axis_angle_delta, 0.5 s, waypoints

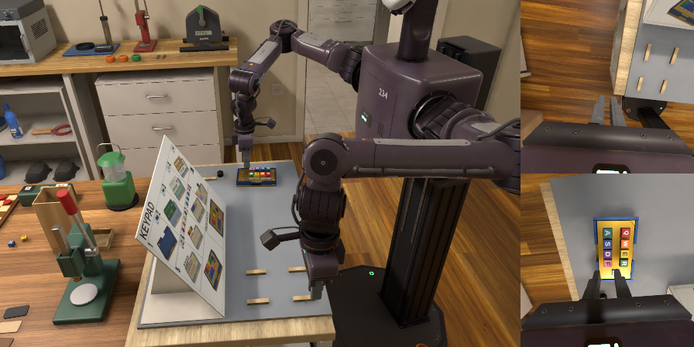R 426 -281 72, 0 0 -100, 21 98 0, 24. L 450 386 191, 0 0 -100, -18 -98 0, 10. Base. Camera 668 855 800, -20 -81 -56, -96 26 -3

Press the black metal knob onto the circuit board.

right position: 7.7 -3.4 0.5; rotation: 0.00 0.01 1.00 21.6; gripper: 3.1
left position: 0.1 0.0 0.0; rotation: -0.83 0.55 0.00 0.1; gripper: 1.0
base: 0.0 0.0 0.0
